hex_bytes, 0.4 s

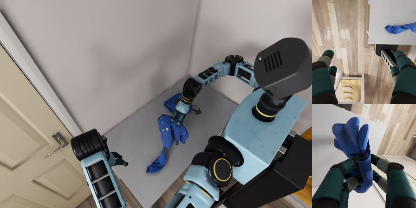R 99 768 525, -31 90 -30, -45 -42 -79, 3, tips 18 -6 132, 19 14 132, -19 18 131, -19 -1 130. L -184 627 208, 0 100 0, 72 0 70, 112, tips 19 66 131, 19 -66 131, -19 -66 131, -19 66 131. Base. Camera 1146, -1 76 65, 100 2 0

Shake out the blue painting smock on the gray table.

9343F59B5800800800FFF800800800800800800800800800800800800800800800800800800000800800800800800800800800800800800800800800800
